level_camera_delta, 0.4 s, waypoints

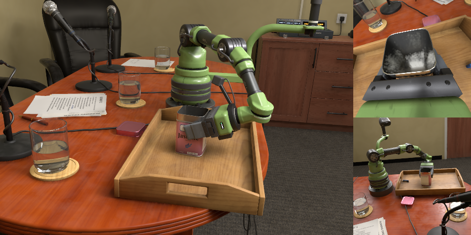R 56 343 881, -89 36 27, 29 -1 96, 73. Camera 1171, 1 34 94, 100 -3 0

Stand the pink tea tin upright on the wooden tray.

R500500501500500500516
